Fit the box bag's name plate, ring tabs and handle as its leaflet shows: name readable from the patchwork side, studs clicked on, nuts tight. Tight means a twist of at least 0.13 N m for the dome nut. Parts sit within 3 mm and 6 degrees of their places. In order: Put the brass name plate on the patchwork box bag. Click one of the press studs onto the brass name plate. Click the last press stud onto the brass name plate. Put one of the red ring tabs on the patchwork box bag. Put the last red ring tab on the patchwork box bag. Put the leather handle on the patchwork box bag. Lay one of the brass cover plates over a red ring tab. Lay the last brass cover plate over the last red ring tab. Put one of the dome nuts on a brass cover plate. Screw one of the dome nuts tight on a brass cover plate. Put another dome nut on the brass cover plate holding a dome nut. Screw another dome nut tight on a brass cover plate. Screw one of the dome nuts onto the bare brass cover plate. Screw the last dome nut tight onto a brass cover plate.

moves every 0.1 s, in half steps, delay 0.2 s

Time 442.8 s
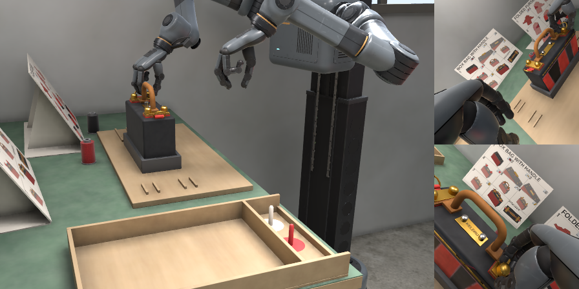C519 R447581617499600501415500447018t517529623i525565625m506561625r487541566e473498715 L512558541501600500600499503022t517473624i525434625m506434625r487459566e614549557

Rt503529488i499485494m500489493r500500497
Rt503526488i499485494m500488494
Rt503526489i499485495m500488495r500500497
R500500500501530498500r500500497
R498500499501578498500e504494438
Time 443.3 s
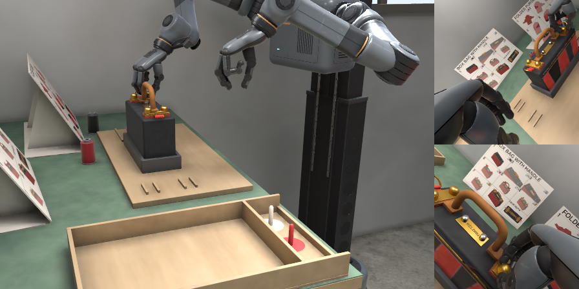C519 R447581617499600500415500447009t517536622i525563624m506559623r487541563e473498715 L512559541501600500600499503022t517473624i525434625m506434625r487459566e614549557

R498500499502606501500t503524490r500500497
R498500499504614502500t503523491i499487496m500490496e515502399
R496500498502614501500t503521491i499488496m500491496r500501497
R498500499502614501500t502519493i499490497m500492497
R497500501502614501500t501510497i500495498m500496498r500500499e523536410
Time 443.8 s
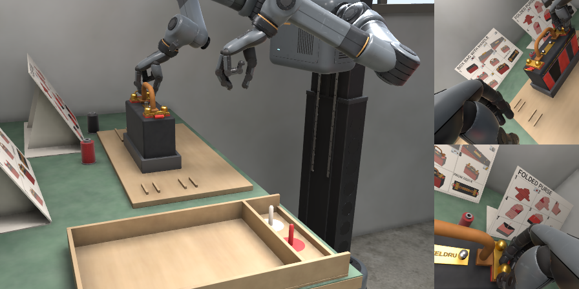C519 R447581616500600500403500526009t517535622i525562624m506559623r487541559e475498698 L512559540501600500600499504022t517473624i525434625m506434625r487459566e614549557

R496500500502614501500t500501500i500501500m500500499r500499502
R497498501502554501500t500500499m500501500r500499502
R499496502501460498500t500499500i500502500m500502500e493480525
R500496504498402499500t500498500i500502500m500502500
R502496505498386499500t500498500i500503500m500502500
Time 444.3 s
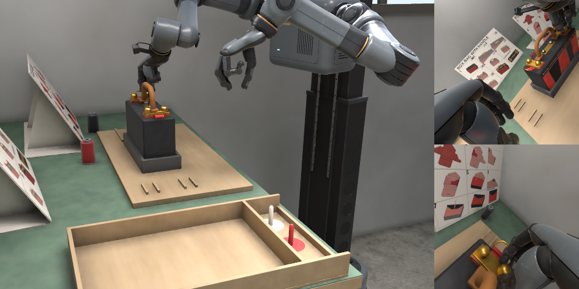C519 R447581616500600500446500584013t516533623i525563624m506561624r487541559e480506678 L512559540501600500600499503022t517473624i525434625m506434625r487459566e614549557

R502500505498384499500i500501500e479470594
R500502500498384499500t500502499i500497500m500499500
R502502501499384497500e487492602
R502504501499386497500t501500500i500501500m500501501r500500502
R501502503496416498500t500497501i500501500m500500501r500500507
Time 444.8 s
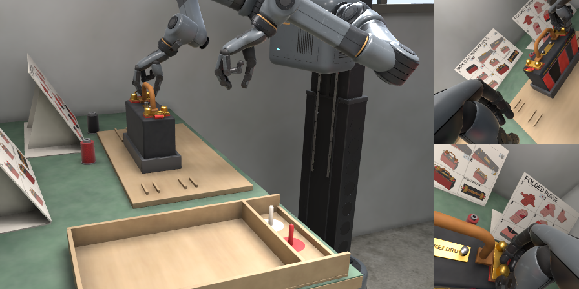C519 R447581617500600501400500493016t517531623i525564624m506562624r487541560e474498701 L512559540501600500600499503022t517473624i525434625m506434625r487459566e614549557

R501502503496462500500t501509498i500495499m500496499r500500505
R500500500498490499500t502521493i499487497m500490496r500500501
R501500498t503529488i499483494m500487493r500500497
R501500498500500500500t503525489e502494496
Rt504526489i499484494m500489495r500500497
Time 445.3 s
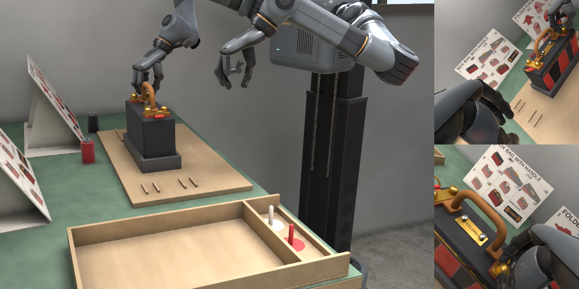C519 R446581617500600500415500447010t517535622i525564624m506559623r487540564e473499716 L512559541501600500600499503022t517473624i525434625m506434625r487459566e614549557

R500500500500530500500r500500497
R501500498501578498500e504496438
R499500497502606501500t504525489i499485495r500501497
R499500497504614502500t504523490i499486495m500491496e512506400
R498500499502616501500t504522491i499487496m500492496r500501498
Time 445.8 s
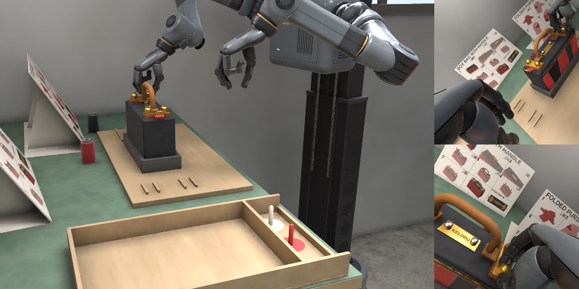C519 R447581617501600499402501482009t516535622i525563624m506558623r487540559e474498709 L512558541501600500600499503022t517473624i525434625m506434625r487459566e614549557

R496500498502614501500t504521492i499488496m500493497r500501499e522524402
R498500499502584501500t503520493r500501499
R500500500502538501500t503519493i499489497r500501499
Rt503518493m500494497
Ri499489497
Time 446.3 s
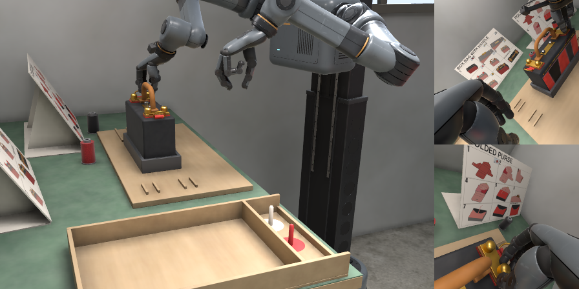C519 R447581616500600500427500568009t516535622i525563624m506558623r486542557e478502685 L512559540501600500600499503022t517473624i525434625m506434625r487459566e614549557

Rt503516494i499490497
R497500501501530498500t501508498i500495499m500497499
R496500500500576500500t499500500i500500499m500501500
R497500501500546500500t500499500i500501500
R497498501500460500500i500502500m500502500e494478524
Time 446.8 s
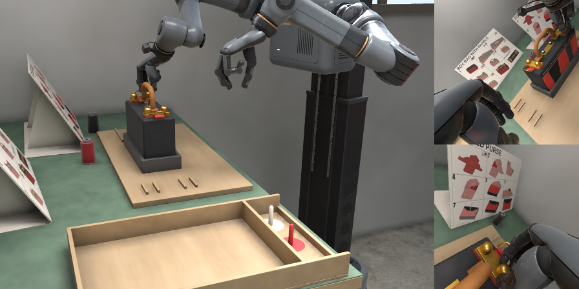C519 R447581616500600500440500580010t516534623i525563625m506558623r486543556e479504682 L512558541501600500600499503022t517473624i525434625m506434625r487459566e614549557

R498496504500404500500t501499500i500503501m500502500
R502498505498388499500t501498499i500503500m500502499
R503500503499386497500t500499499i500501500e479470594
R502500501499384497500t500501499i500498500m500499500
R502502501498384499500i500498500e485494601
